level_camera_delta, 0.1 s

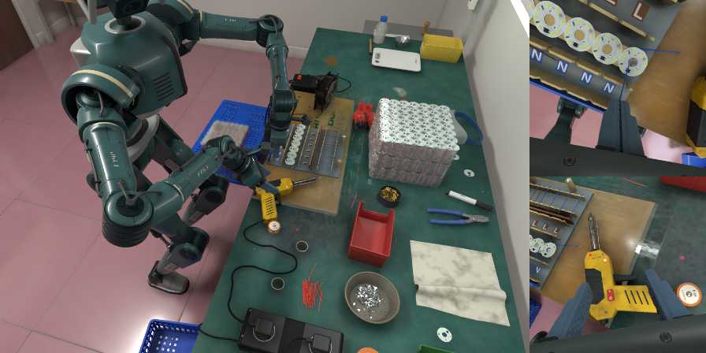R 23 767 693, 60 78 20, 31 1 -95, 62. L 45 820 867, -6 100 1, -3 1 -100, 0. Base. Camera 868, 1 73 68, 100 -1 0

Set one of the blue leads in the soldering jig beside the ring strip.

R500500500500500500500 L499503498500521501502
